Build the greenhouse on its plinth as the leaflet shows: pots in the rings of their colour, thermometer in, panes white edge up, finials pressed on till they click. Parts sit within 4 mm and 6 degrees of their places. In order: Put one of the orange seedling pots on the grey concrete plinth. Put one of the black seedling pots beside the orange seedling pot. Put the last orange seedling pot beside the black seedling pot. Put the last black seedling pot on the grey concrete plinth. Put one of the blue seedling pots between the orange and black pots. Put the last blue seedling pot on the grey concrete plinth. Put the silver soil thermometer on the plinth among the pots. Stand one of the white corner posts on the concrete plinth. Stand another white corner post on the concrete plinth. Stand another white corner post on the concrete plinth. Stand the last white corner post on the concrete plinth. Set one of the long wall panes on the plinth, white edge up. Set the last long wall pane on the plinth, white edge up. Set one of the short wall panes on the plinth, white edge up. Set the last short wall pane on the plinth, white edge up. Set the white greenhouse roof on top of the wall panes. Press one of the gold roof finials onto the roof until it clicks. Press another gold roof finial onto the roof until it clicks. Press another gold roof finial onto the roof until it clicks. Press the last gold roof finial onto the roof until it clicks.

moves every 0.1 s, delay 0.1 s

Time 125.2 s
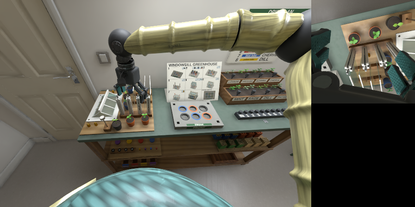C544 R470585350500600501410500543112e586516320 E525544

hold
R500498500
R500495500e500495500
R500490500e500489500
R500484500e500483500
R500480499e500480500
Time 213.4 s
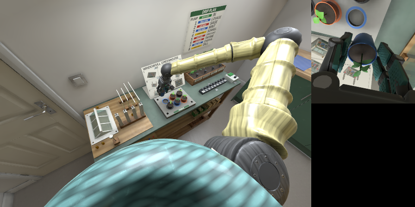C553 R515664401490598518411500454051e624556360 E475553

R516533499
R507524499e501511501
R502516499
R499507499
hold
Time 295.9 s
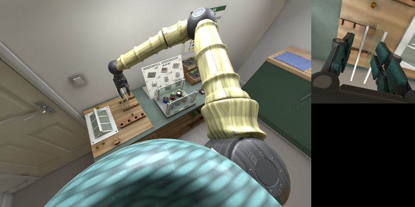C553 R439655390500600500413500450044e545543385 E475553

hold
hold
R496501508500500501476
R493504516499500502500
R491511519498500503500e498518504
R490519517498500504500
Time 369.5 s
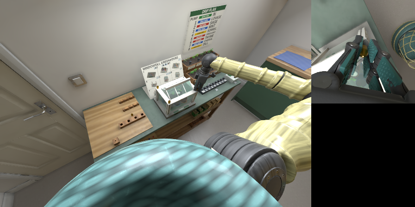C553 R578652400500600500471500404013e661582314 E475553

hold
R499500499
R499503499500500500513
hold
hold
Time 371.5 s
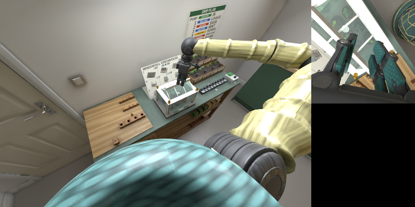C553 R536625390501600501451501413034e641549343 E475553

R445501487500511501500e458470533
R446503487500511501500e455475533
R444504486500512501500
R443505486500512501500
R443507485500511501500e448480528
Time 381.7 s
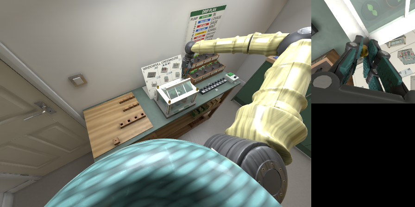C553 R558650438500600500404500529013e632549353 E475553

R500508499
R500511499
R499511499
R499508499
R500506499
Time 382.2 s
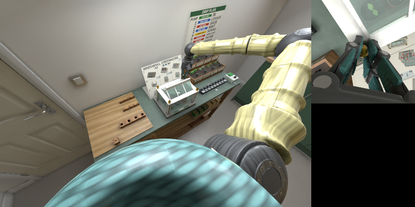C553 R558653438500600501404500529013e632551354 E475553

R500501500
R500495499
R500494499
hold
R499495499
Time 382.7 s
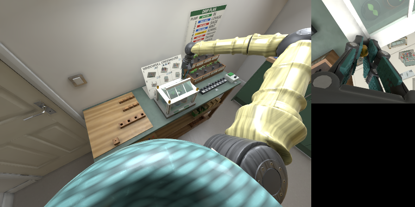C553 R558652437500600500404500529013e632550352 E475553

R499496499
hold
hold
R499499499
R500501499500500500513
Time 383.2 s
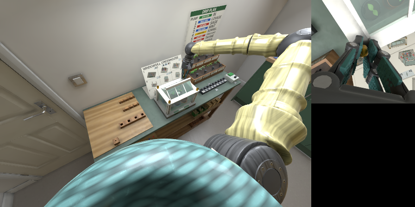C553 R559652438500600501404500529013e632550353 E475553

R500501499
hold
R498500499
R498499499
R499492499
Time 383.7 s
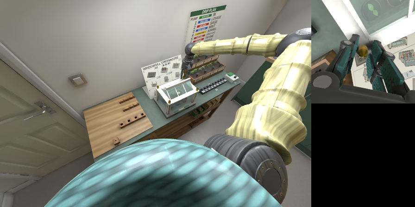C553 R558652438500600500404500529026e632550353 E475553

R500483499500500500534
R500472498e507497493
R501463496e509497491
R503459492e513496486
R506461486e516499483
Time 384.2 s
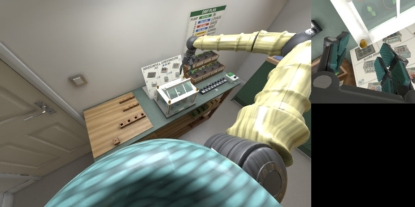C553 R559637436500600501404499529060e636549348 E475553

R509469482
R509478482
R507487485
R504493489
R503497494
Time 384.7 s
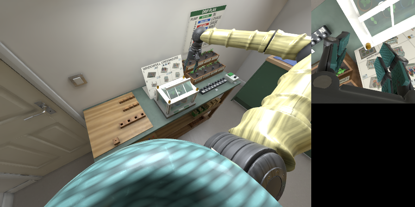C553 R563626428500600501404499529060e644551340 E475553

hold
hold
hold
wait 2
R498499500
hold
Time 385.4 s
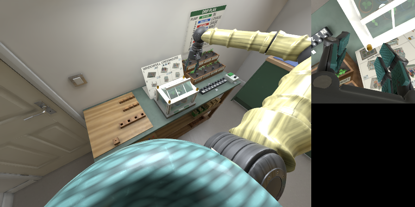C553 R564626428500600501404500529060e644551340 E475553

hold
R499500499
hold
hold
hold
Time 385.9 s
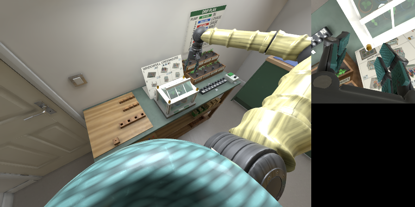C553 R564626428500600501404500529060e644551340 E475553

hold
hold
hold
hold
hold
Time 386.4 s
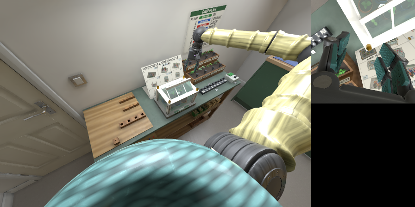C553 R564626428500600501404500529060e644551340 E475553

done
